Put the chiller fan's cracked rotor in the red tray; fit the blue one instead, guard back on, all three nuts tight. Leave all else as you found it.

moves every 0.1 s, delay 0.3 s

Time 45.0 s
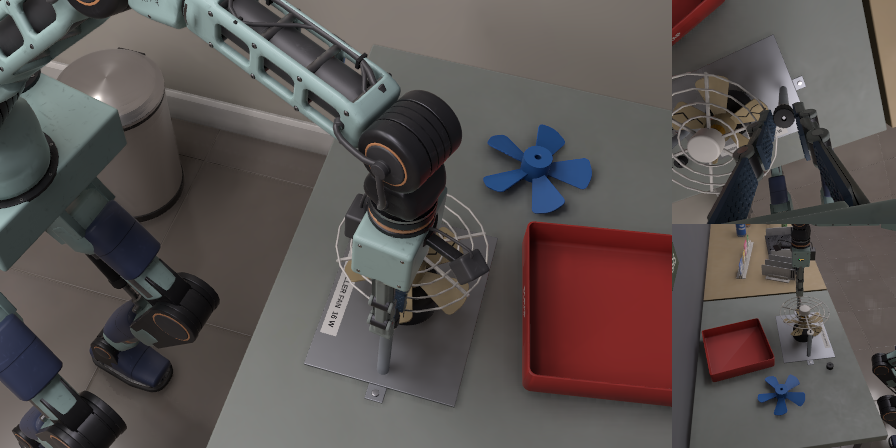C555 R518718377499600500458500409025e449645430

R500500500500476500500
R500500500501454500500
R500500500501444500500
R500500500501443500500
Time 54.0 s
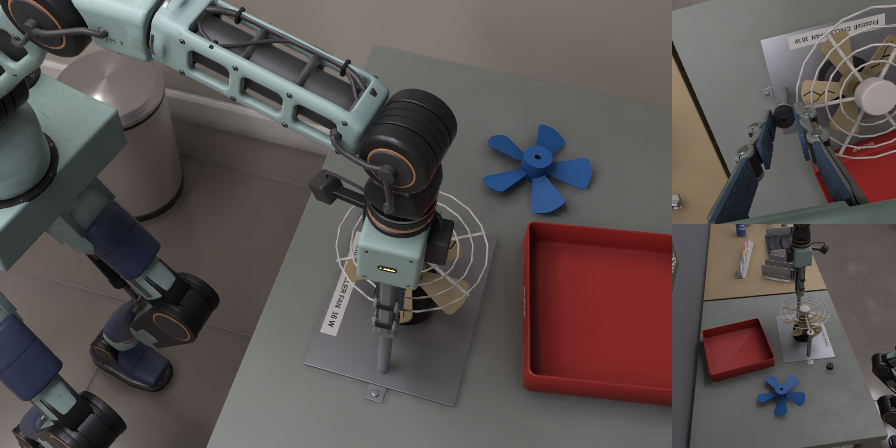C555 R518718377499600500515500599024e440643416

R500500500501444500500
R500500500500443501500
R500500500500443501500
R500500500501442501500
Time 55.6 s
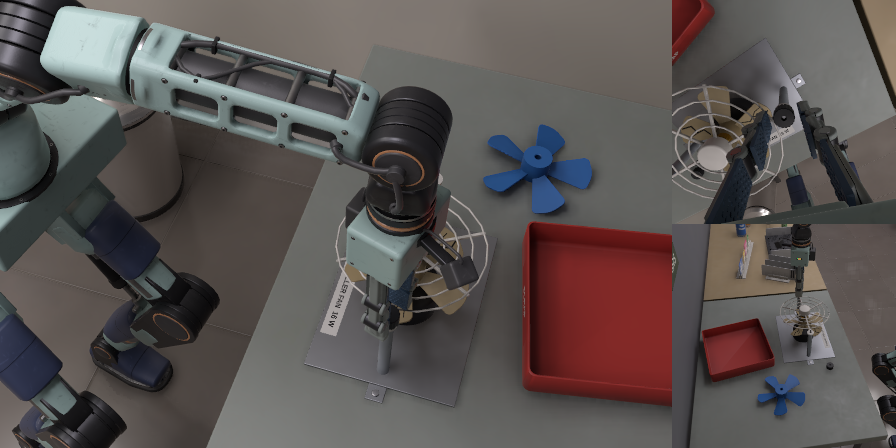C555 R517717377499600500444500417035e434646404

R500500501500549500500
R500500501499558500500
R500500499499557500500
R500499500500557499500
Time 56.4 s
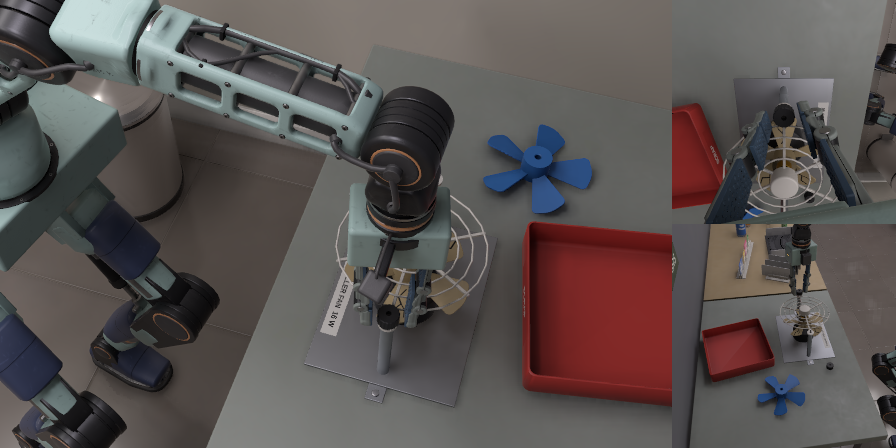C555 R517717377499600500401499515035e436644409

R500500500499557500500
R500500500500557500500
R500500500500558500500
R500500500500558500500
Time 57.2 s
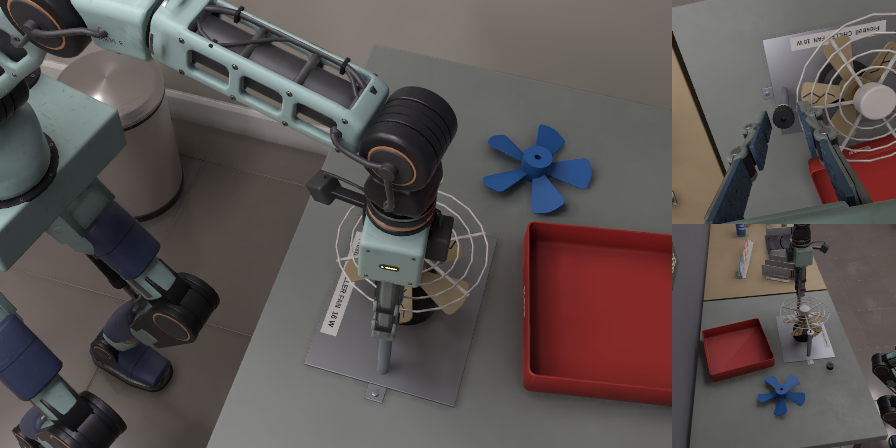C555 R517717377499600500533500594035e440642417

R500500499500557500500
R500500500500558500500
R500500500499558500500
R500500500499557500500
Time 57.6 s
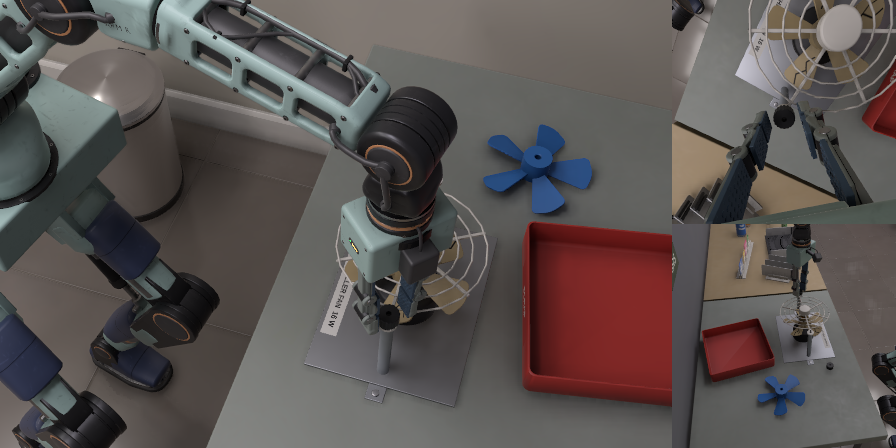C555 R517717377499600500593501537035e441642420

R500500500500558500500
R500500500500558500500
R500500500499557500500
R500501500499557500500
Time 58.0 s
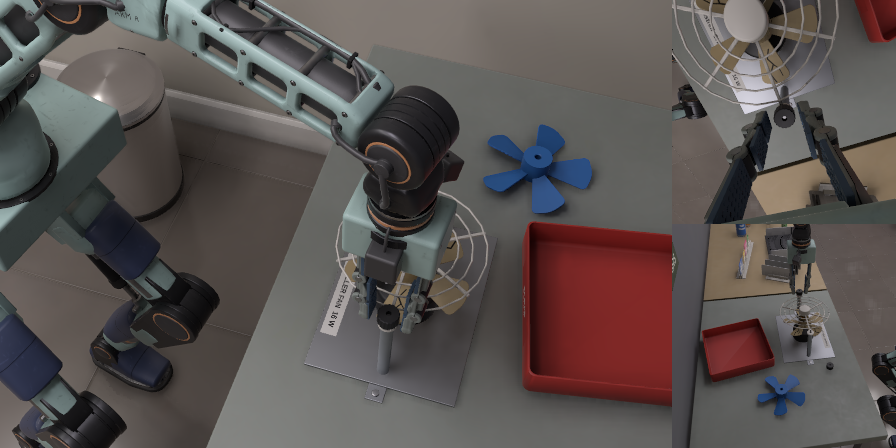C555 R518717377499600500588501452035e444643424

R500501500500557500500
R500501500500557500500
R500501500499554500480
R500501501499533500500
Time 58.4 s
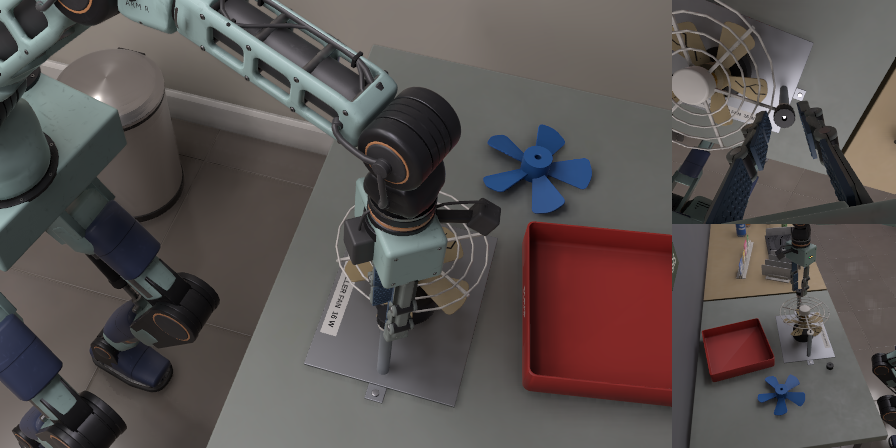C555 R518717377499600500519501402035e446644428

R500500500500512500500
hold
hold
hold
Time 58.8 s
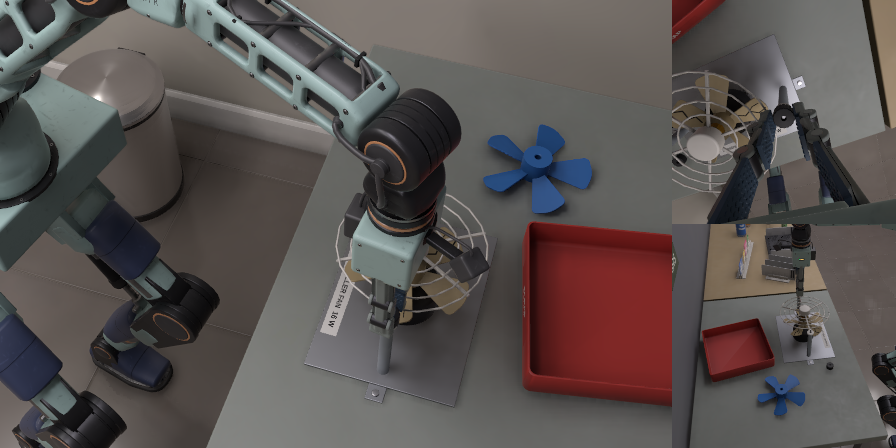C555 R518718377499600500458499409024e449645430

R500499501500496500500
R500499501500476500500
R500499500500454500500
R500499500501443500500
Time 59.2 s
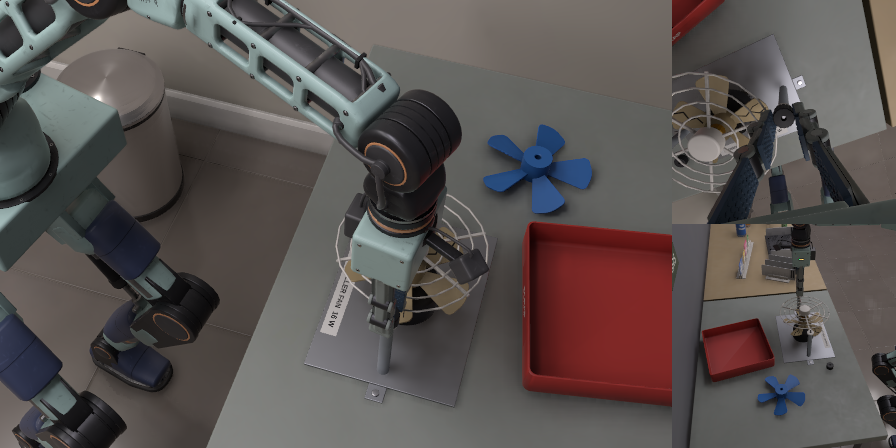C555 R518718377499600500458500409024e449645430

R500499501501442500500
R500499501501444500500
R500499501501444500500
R500499501501442500500
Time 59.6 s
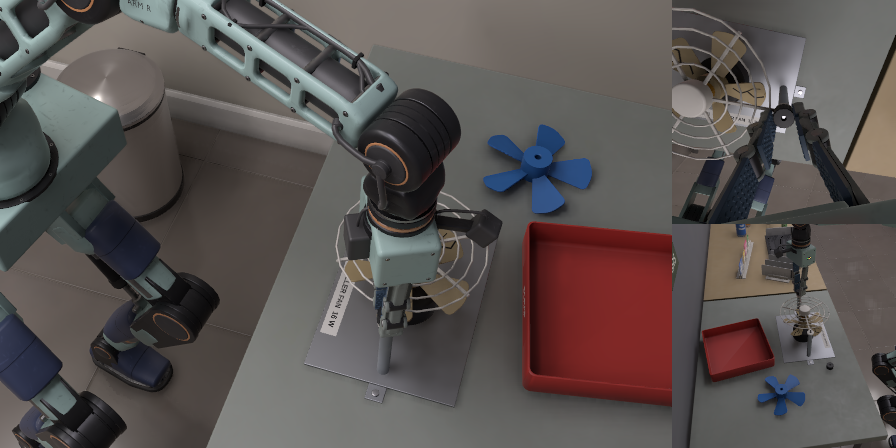C555 R518718377499600500526500403024e447644428

R500499501501443501500
R500499501501442501500
R500499501501442501500
R500499501501443501500
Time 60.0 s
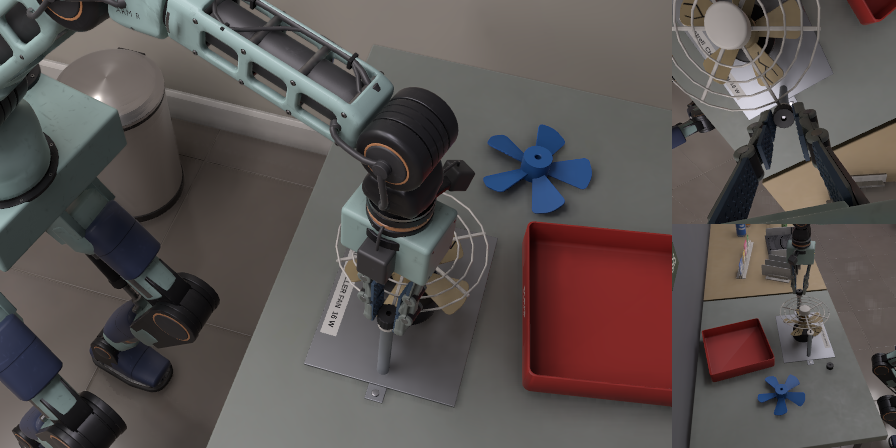C555 R518718377499600499590500456024e444643425

R499499501501443501500
R499499501501443502500
R499499501501443502500
R499500501501444501500
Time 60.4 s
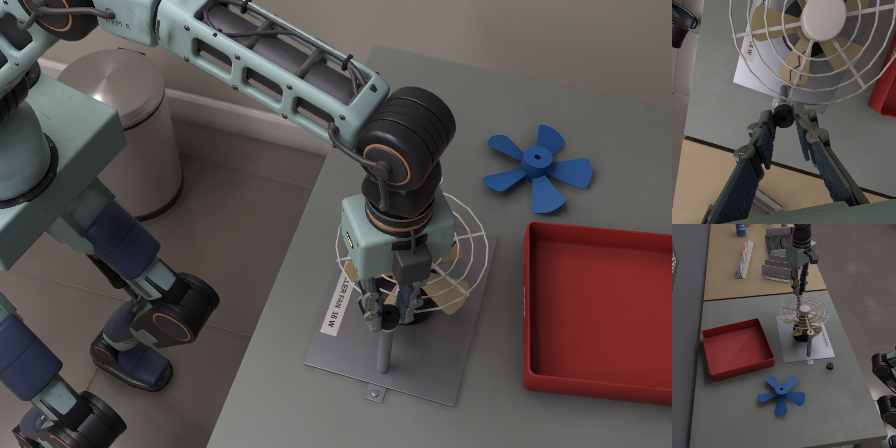C555 R518718377500600499595500531024e442642422

R499500501500442501500e494501488
R499500501500442501500
R499500501500442501500
R499500501500442501500
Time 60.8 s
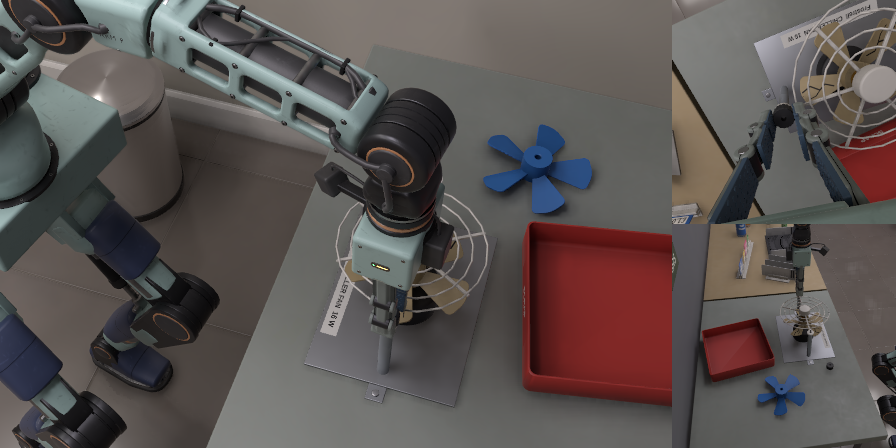C555 R518718377500600500528500596024e440642418

R499500501500444501500
R499500501500442501500
R499500500501443501500
R499500500501443501500
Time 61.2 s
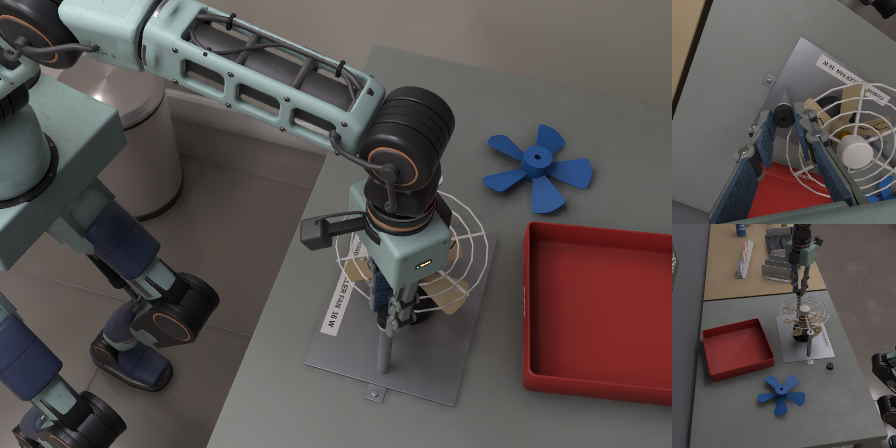C555 R518718377500600500445500583024e437643413

R499500500500443501500
R499498500500441501500
R500497500500441500500
R500496500501442500500
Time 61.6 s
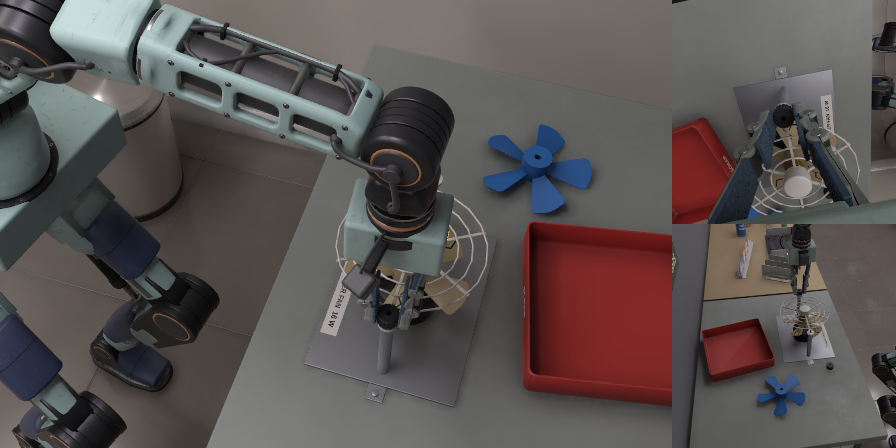C555 R517718377499600500401499512024e436644409

R500496500501445500500
R500498500500466500500
R500500500500488500500
hold
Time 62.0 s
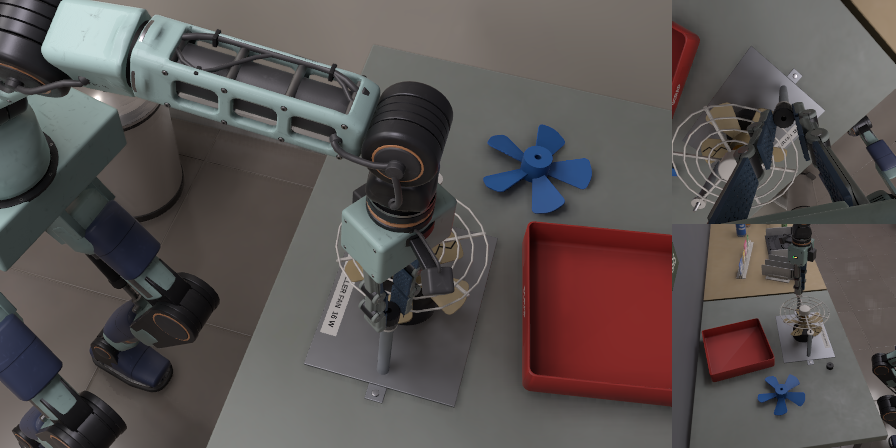C555 R517716377499600501428500430024e434645405

R500500500
R500499500
R500494500
R499489499500504500500
R493490497500521500500
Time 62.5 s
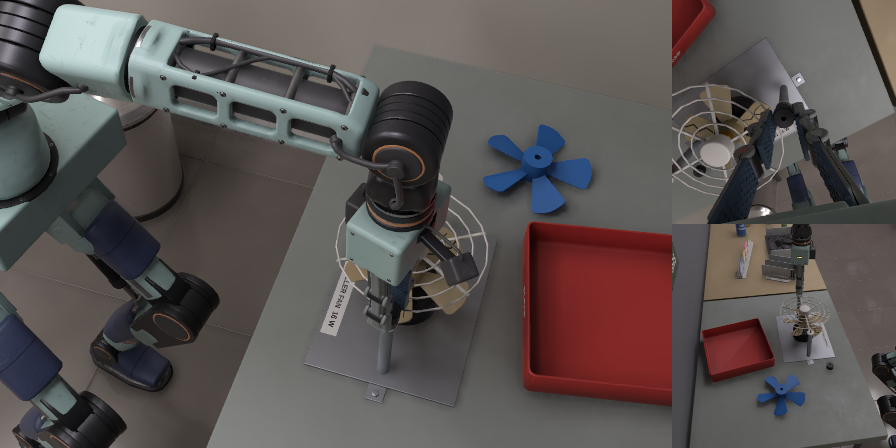C555 R517716377499600501444500417024e434646404

R486495493499539500500
R479504489499549500500
R474512487500552500500
R473518486500554500500
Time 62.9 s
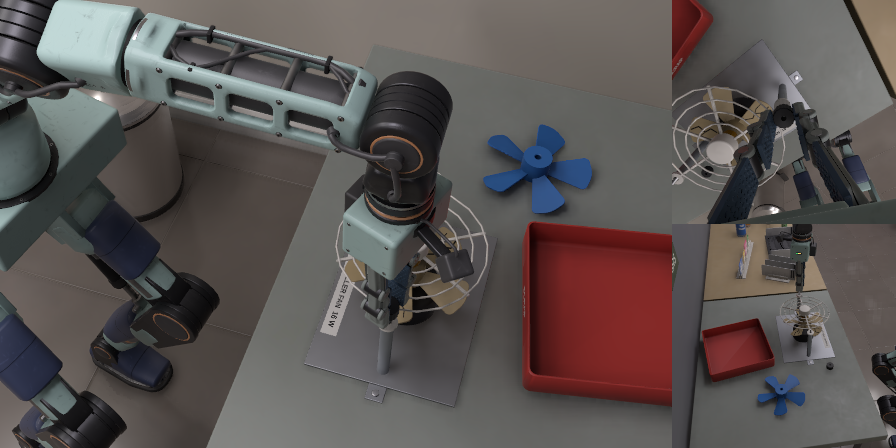C555 R517713377499600501438500421024e433645405

R475520487500553500500
R479524489500554500500
R484527492500554500500
R488531494499554500500
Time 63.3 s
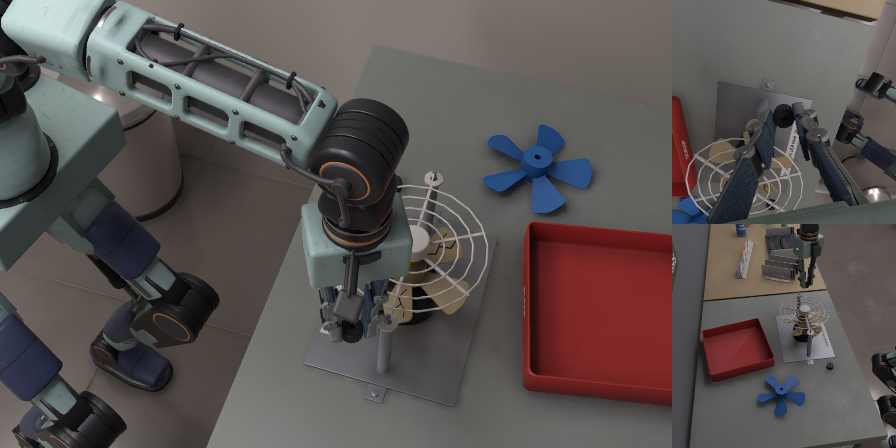C555 R507716372499600500401499484024e427639408

R492534496499554500500
R495535498499554500500
R498536499500553500500
R500532500500545500500
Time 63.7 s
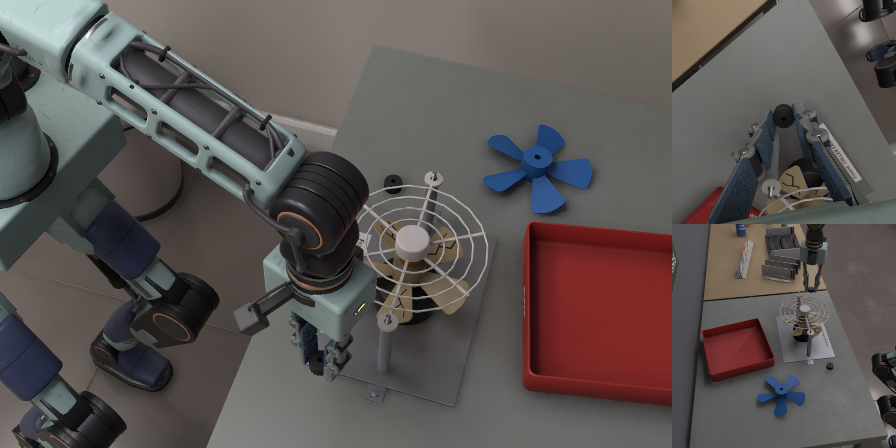C555 R498729367499600500428499569024e425637410

R500526500500534500500
R500518500499519500500
R500511500
R499506500
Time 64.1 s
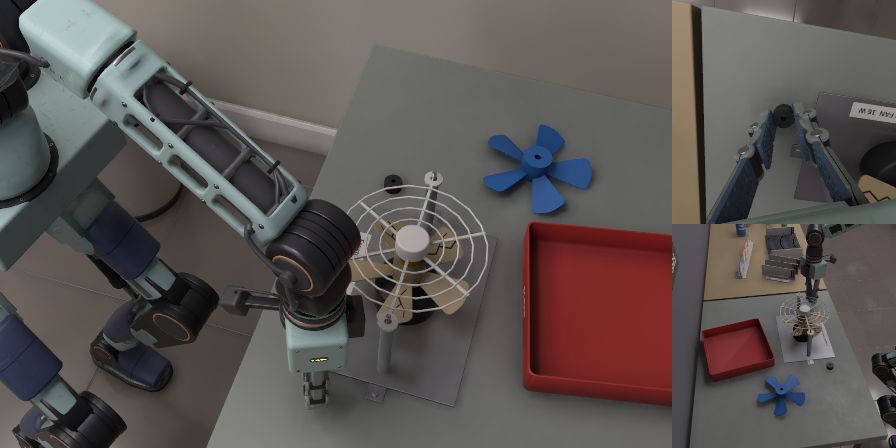C555 R497743367499600501489499599024e430639411

R499503500500500500500
hold
hold
R500502500500500500516
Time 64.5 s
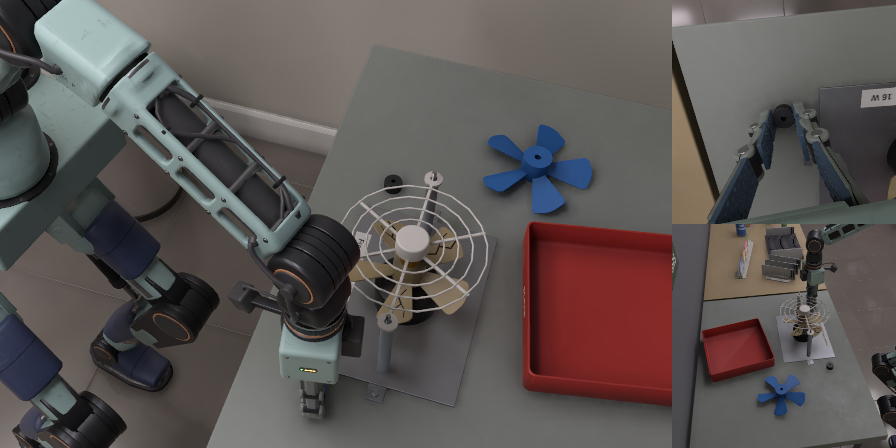C555 R497749367499600500513500599024e432640411

R500501500
hold
R500499500
hold
hold
